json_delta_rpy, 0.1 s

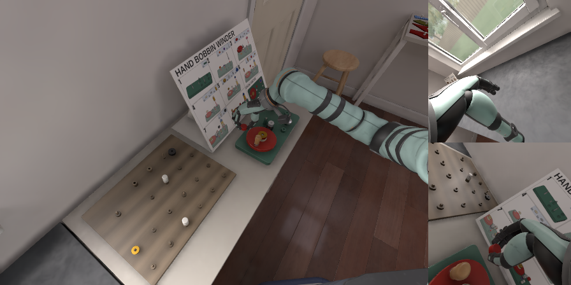R 252 -593 90, 0 0 -100, 95 -32 0, 15, tips 12 25 104, 20 52 106, 5 55 105. L 537 159 319, 0 0 -100, -100 0 0, 81, tips 13 10 103, 18 -89 104, 3 -90 105. Base. Camera 402 -136 612, -7 -60 -79, -100 8 3

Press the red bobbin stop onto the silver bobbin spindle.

{"right": {"position": {"x": -19.5, "y": -14.0, "z": 1.4}, "rotation": {"roll": -0.1, "pitch": -0.3, "yaw": -1.3}, "grip": 0.01}}
